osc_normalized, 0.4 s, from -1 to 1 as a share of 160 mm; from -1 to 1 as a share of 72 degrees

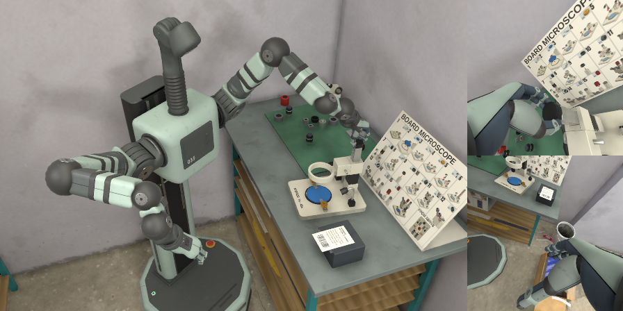R 378 -307 253, -48 5 -88, 71 60 -35, 81, tips 13 -10 103, 18 89 104, 3 90 105, -11 90 102. L 500 403 252, -1 -1 -100, -15 -99 1, 27, tips 14 -19 104, 20 -60 105, 5 -59 105, -8 -34 51. Base. Camera 1007 -756 1209, -53 56 -64, 75 67 -4

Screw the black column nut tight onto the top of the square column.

[0.000, 0.005, 0.001, 0.000, 0.000, 0.000, -1.00, 0.000, 0.000, 0.000, 0.000, 0.000, 0.000, 0.000, 0.000, 0.000, 0.000, 0.000, 0.000, 0.003, 0.001, -0.002, -0.004, 0.004, -0.644, 0.70, 0.000, -0.012, -0.004, -0.002, 0.016, -0.003, 0.000, 0.019, -0.005, 0.000, -0.003, -0.015, 0.000, 0.000, 0.000]
